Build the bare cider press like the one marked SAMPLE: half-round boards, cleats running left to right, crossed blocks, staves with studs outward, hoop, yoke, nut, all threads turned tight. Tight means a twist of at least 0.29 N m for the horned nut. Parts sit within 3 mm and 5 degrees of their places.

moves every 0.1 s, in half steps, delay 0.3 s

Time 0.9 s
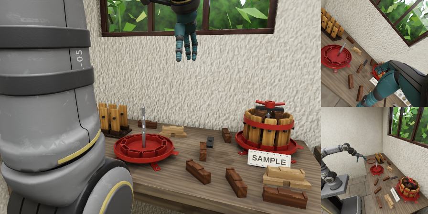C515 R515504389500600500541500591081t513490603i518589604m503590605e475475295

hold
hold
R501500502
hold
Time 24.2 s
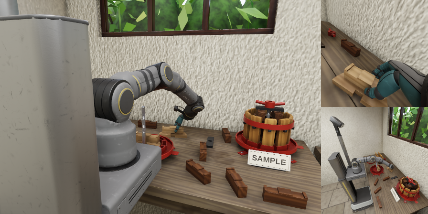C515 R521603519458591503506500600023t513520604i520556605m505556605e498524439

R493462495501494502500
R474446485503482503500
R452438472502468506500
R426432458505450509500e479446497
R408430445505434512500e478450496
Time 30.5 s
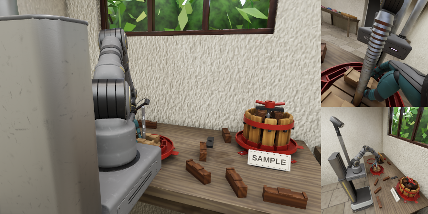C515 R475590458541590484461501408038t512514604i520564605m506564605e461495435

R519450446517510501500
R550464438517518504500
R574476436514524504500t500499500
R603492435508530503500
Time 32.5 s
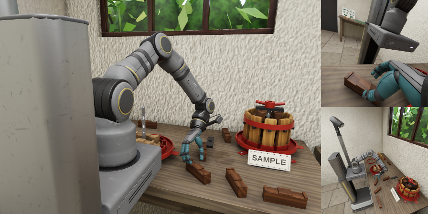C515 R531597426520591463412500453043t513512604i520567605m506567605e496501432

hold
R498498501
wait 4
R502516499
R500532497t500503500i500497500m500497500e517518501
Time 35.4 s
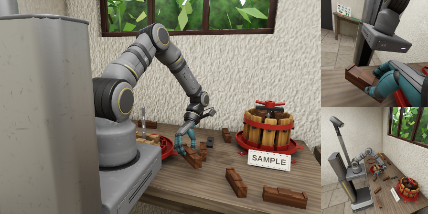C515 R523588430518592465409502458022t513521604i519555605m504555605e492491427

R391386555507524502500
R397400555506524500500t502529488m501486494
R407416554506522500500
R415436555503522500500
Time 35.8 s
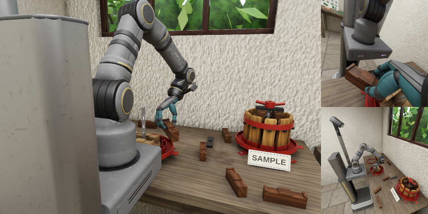C515 R504567438514594468405504470022t513521604i519555605m504555605e481477416

R422452557501520502500
R428470560498522501500
R433486560498522501500
R442506564496524501500
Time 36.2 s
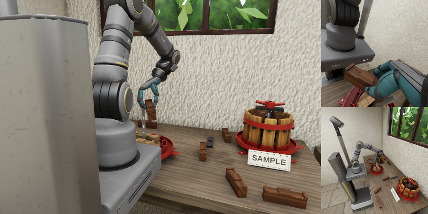C515 R487551448510595469402505483022t513521604i519555605m506555605e474472408

R451526566496524501500
R465548567494526502500
R478566564493526504500
R495584555491530505500
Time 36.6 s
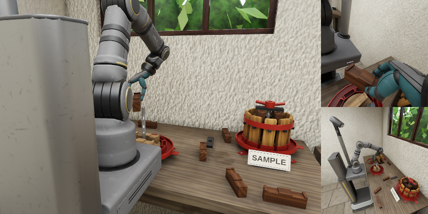C515 R475548458506594467400505496022t513521604i519555605m506555605e472473410

R510600545492532507500
R524610527494532508500e520556557
R532612512495530507500
R533596501497522505500
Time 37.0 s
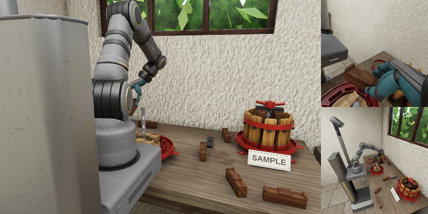C515 R469558469499592462401504512022t513521604i519555605m506555605e473479421

R527572495500514503500
R517542496
hold
R502504499500500500500
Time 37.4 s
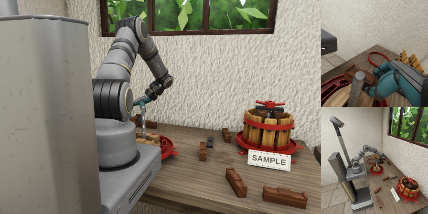C515 R473574473489591460404501528022t513521604i519555605m506555605e477489430

Rt501529488
hold
R502500499
R502506499
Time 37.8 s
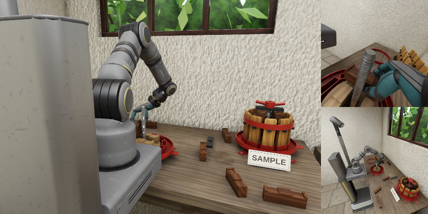C515 R475582472486591460405500532022t513521604i519555605m506555605e479491432

R500514497498500501500
R500520497
R502522499
hold
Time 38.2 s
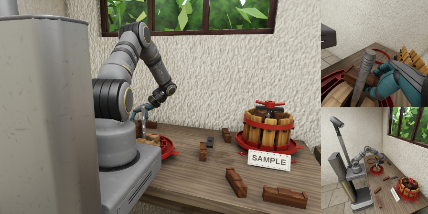C515 R475582472486591460405500532022t511521604i519555605m506555605e479492432

R503510500
hold
Rt504529489i499486495m498485494
R502508499
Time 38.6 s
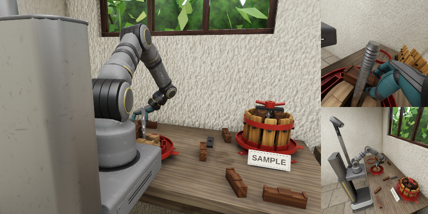C515 R475585472486590459405499531022t511521604i519555605m506556605e480493433

R502506499
R502498499
R502490499
R502490499
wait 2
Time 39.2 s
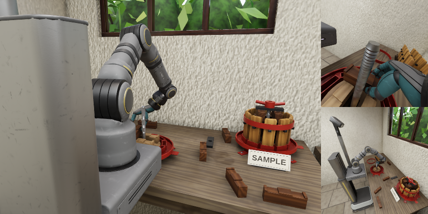C515 R475585472486590459405499531022t512521604i521555605m505556605e480493433

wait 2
R503498500499504498500
R503498500497508497500
R503498500497508497500
R500500500499506498500
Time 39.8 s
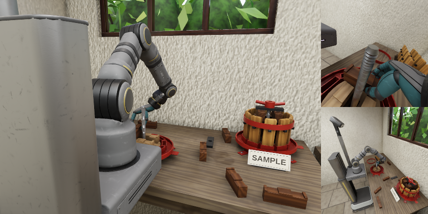C515 R475584472486590459405499532022t512521604i521555605m505556605e479492432

R500504500
R500510500
R502512499
R502512499
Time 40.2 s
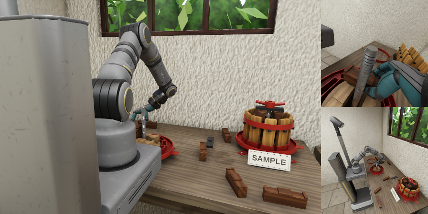C515 R475584472486590459407501536022t512521604i521555605m505556605e479492432

hold
hold
hold
Rt502517495i498492498m500491497
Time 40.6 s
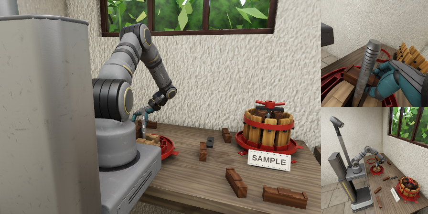C515 R475586472485590459407501536022t512521604i521555605m505556605e480493433

R501498502t500502500i500499500m500499500
Rt500499500i500501500m500501500
Rt500499500i501502500m500502500
Rt500499500i500502500m500502500
R502496499t500498500i500503500m500503500
R502480499t500494500i500506500m500506500
R502462499t501496500i500506500
R502448499
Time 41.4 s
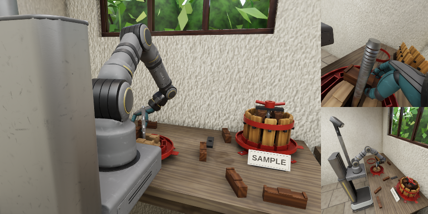C515 R475586472485590459407501536027t512518604i521557605m505558606e480493433

R506444500502502499500t501500500i499502500
R525452502503506497500
R552466502506512495500t500499500i499502500m500502499
R591484495512520492500t500497500i500503500m500503499e522488483
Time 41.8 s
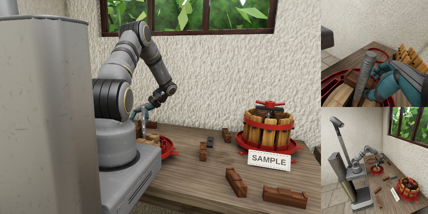C515 R475581472485590459407501536037t512514604i521563605m505563606e479490431

R619496484518528490500i500503500m500503500e530488479
R638506460521538487500t500498500
R642512438522544483500
R641516418523550480500
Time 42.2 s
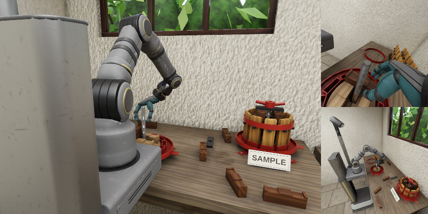C515 R483574472486592463409502542039t512513604i520565605m505565605e481487427

R634518405523550480500
R629520396521550479500
R624520393519550479500e532484454
R621520392516550476500
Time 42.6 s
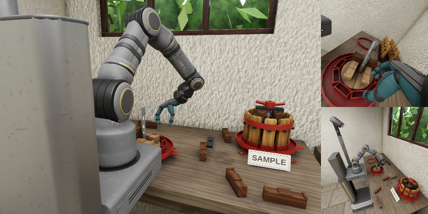C515 R507576464487597479423503563043t512511604i520567605m505567605e487483420

R620520391515552474500
R619522389513550473500
R616522386510550472500
R614524388509550474500
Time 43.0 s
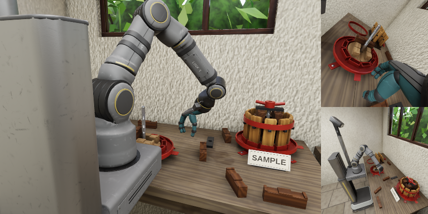C515 R529580446495600494446502584043t512511604i520567605m505567605e494480412

R613524389508552472500e545518472
R613524389505550472500e547522475
R613524389502550469500e547526475
R613526389501550470500e550532475
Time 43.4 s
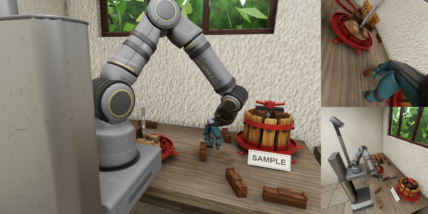C515 R550584427510599501474502597043t512511604i520567605m505567605e501480405

R608530393499550472500
R599532404496544474500
R585532418496538477500
R561536445496526483500
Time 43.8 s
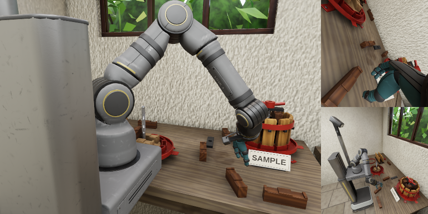C515 R570588407527596498505501600043t512511604i520567605m505567605e510485400

R538536467498518489500
R518526487
hold
hold
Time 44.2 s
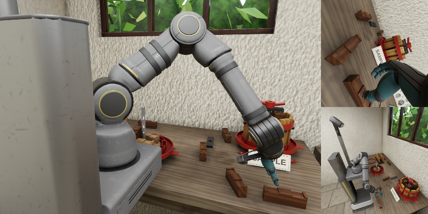C515 R586594391538592488528500596043t512511604i520567605m505567605e517492397

hold
hold
R500500503
hold
R498502504
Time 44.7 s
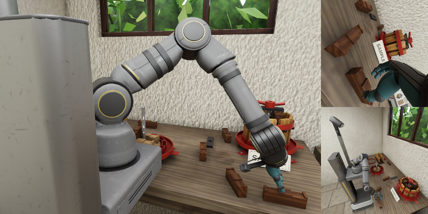C515 R589597389540591487532500595043t512511604i520567605m505567605e520494396

hold
R500500503
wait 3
R500516500
R500530500t500503500i500497500m500497500
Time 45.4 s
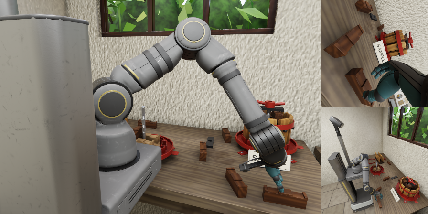C515 R588597390540591487532500595043t512511604i520567605m505567605e520495396

R500544500t500506500i500495500m500495500
R500542500m500495500
R498530501t500505500i500495500m500495500
Rt500504500i500495500m500495500
Rt500504500i500495500m500495500
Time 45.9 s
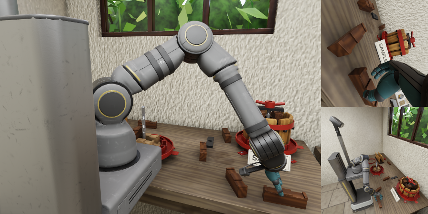C515 R589601389540591487532500595039t512513604i520565605m505565605e521497396

Rt500504500i500495500m500495500
Rt500504500i500495500m500495500
Rt500501500i500499500m500499500
Rt501512497i499495498m500495497
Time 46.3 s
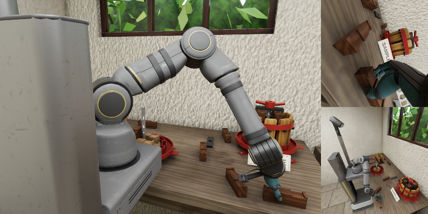C515 R588605389540591487532500595028t513518604i520559605m505559605e523500396

Rt502524492i498490496m500490495
Rt503531488i498486495m500486493
hold
Ri498485495m499485494
R500498500
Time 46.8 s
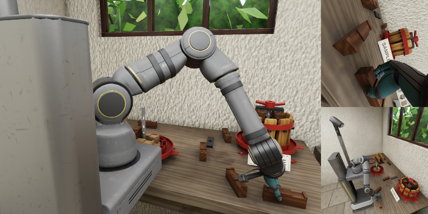C515 R588605389540591487532500595023t513520604i520556605m505556605e523500396

R502498499
hold
hold
hold
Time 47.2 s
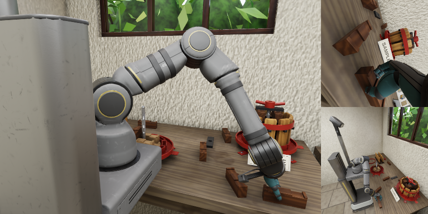C515 R588605389540591487532500595022t513522604i519556605m505556605e523500396

R498478504500502503500
R492458509498504507500
R480438528498510523500
R461430550497518537500
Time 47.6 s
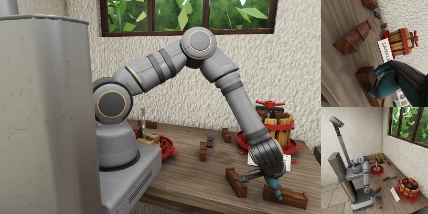C515 R589605389540591487532500595022t513522604i519556605m505556605e523500396

R439424576497532548500
R419424596492542549500
R403432611490554540500
R393442614488562529500e374442562
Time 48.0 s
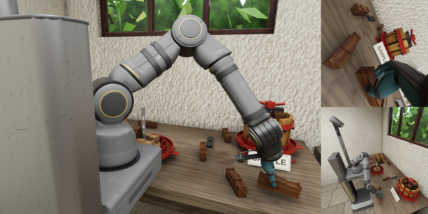C515 R584595394526595484538506592022t513522604i519556605m505556605e517493399

R388454612487564516500e367454557
R387464608485564507500e366470553
R388472603486562499500e361488554
R388478600486562493500e351510563
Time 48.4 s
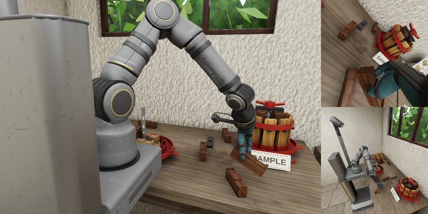C515 R566584412497597475562522575022t513522604i519556605m505556605e499481408

R385480599488562489500e330542576
R379482605487564485500e306584581
R370484607486564481500
R363486611483564478500
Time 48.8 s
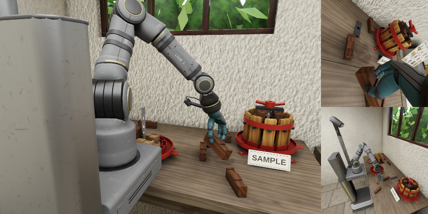C515 R549579428487595471583527550022t513522604i519556605m505556605e476477417

R359492606482562476500
R357500600480560477500
R359508588482556479500
R367516573483548483500
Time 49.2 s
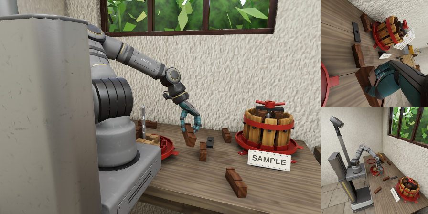C515 R524576448486593467598518508022t513521604i519556605m505556605e442494429

R388524554485536486500e477564504
R419532535491524492500
R452532521
R478522508498506501500
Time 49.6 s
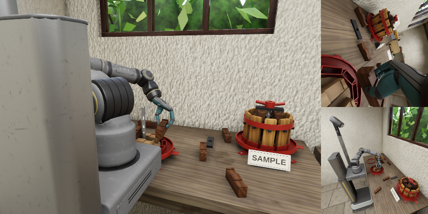C515 R503577461487592463598505479022t513521604i519556605m505556605e427513430

R493510504
hold
Rt501529489i499485496
hold
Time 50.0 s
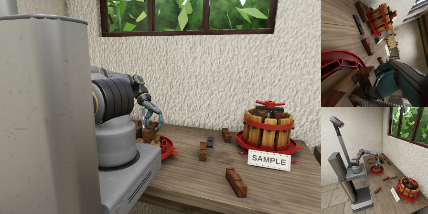C515 R491582466487591460595500468022t513521604i519556605m505556605e425519430

hold
hold
R504500499
hold
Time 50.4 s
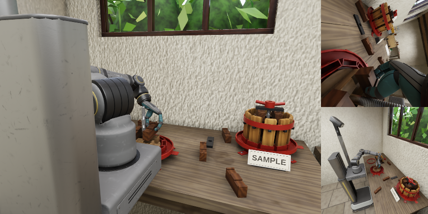C515 R491582466486591460595500468022t511521604i520556605m505556605e426520430

hold
Rt504529488i499486495
hold
hold
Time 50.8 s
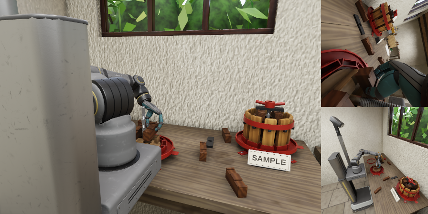C515 R492582466486591460595500468022t511521604i520556605m505556605e426519430

R501502502499502496500
R501506502498506494500
R500508503498506494500
R500510500497506497500t505529489i497487496
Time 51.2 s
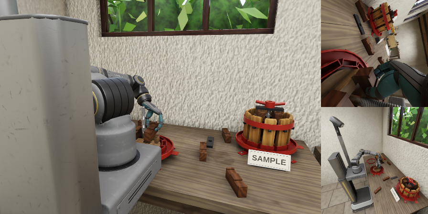C515 R492582466486591460595500468022t511521604i521555605m505556605e426520431

R500514500
R502518499
R503516500
hold
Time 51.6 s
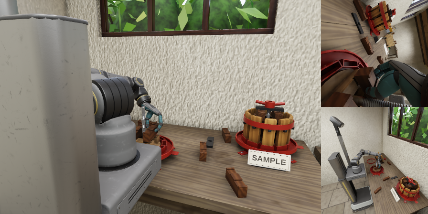C515 R491584466488590459594497465022t511521604i520555605m505556605e426521431

Rt505529488i499486495
hold
hold
R502492499
R502482499
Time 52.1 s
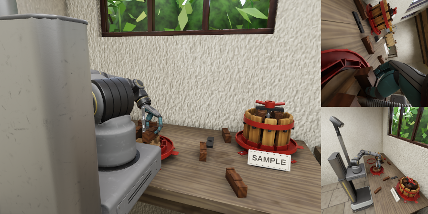C515 R491586466488590459593496465022t511521604i520556605m505556605e427523432

R503482500
hold
hold
hold
Rt505529488
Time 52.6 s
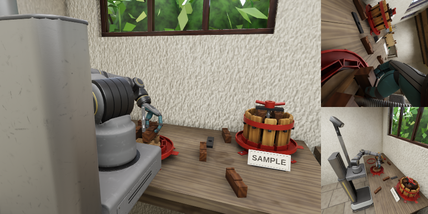C515 R491584466488590459593497465022t512521604i521556605m505556605e426521431

R502500499500498500500
R500504497498496501500
R500508497
R502510499
R503512500
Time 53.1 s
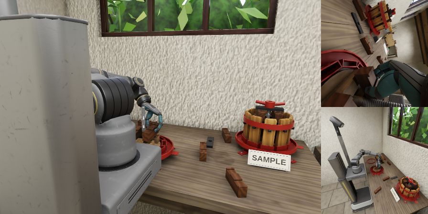C515 R491583466488590459594496465022t513521604i521556605m505556605e426521431

R503510500
hold
R503498500
hold
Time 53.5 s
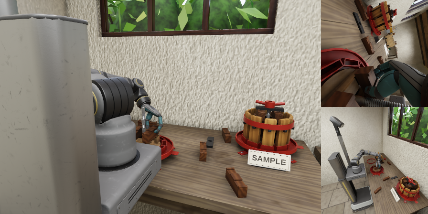C515 R491585466488590458594497466022t513521604i521556605m505556605e426522431

hold
hold
hold
hold
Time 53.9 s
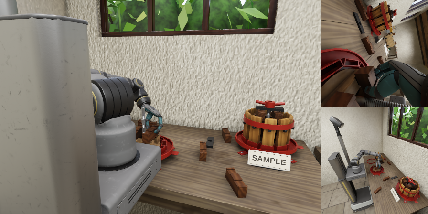C515 R491585466488590458594497466022t513521604i521556605m505555605e426522431

R500490500
R500480500
R500480500
R502488499
hold
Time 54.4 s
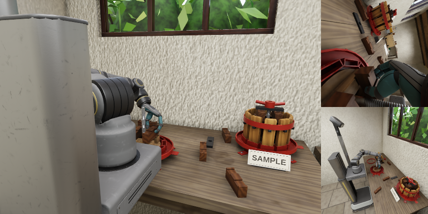C515 R491584466488590458594497466022t514521604i521556605m505555605e426522431

hold
hold
R504504499503496513500
R504508499507494523500t503530488m499487494
R506510498508494528500
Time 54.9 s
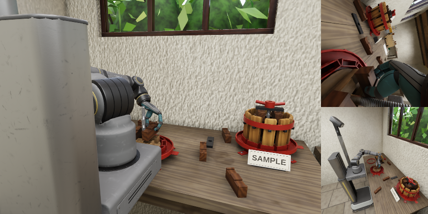C515 R491582466488590458594497466022t514521604i521556605m505555605e426520431

R506510498507498523500
R504508499505500515500
R504508499
R506506498
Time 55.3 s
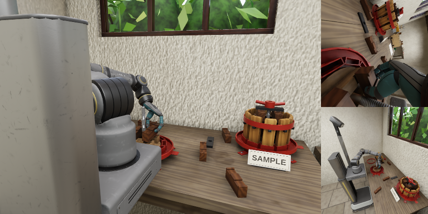C515 R491584466479589461595509469022t514521604i521556605m504555605e428517431

R509502498
R509500498
R509500498
R504500499499500496500
